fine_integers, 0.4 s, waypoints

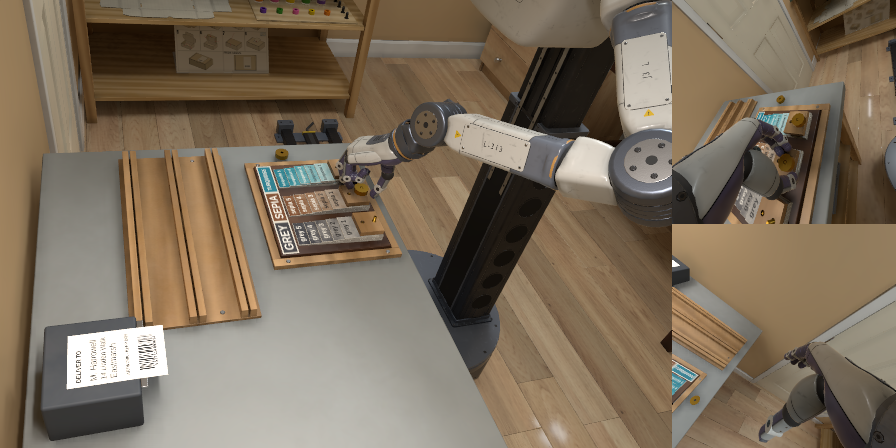R 519 -115 359, 0 0 -100, 100 0 0, 96, tips 15 -12 123, 21 106 124, 4 106 125, -13 107 122, -28 104 102. L 379 158 47, -2 -1 -100, -67 75 1, 31, tips 15 -24 124, 24 -70 125, 7 -70 125, -10 -40 66, -21 -40 60. Camera 799 936 731, -33 -67 -67, -94 29 17
51874,-11456,35872,-22211,-22214,-12,9600,1495,-1203,12307,2111,10564,12424,395,10632,12533,-1255,10667,12163,-2813,10436,10223,37864,15758,4692,11121,-29209,-7,3099,1519,-2408,12422,2394,-6996,12517,657,-7018,12549,-973,-3992,6619,-2109,-3954,5951

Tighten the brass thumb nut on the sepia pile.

51968,-11449,35833,-22214,-22213,2,9600,1492,-1200,12307,2112,10562,12425,393,10631,12533,-1256,10666,12164,-2814,10435,10224,38020,15772,4593,21487,-22783,-62,3072,1546,-2394,12399,2390,-7049,12507,557,-7004,12547,-977,-3984,6619,-2085,-3958,5957
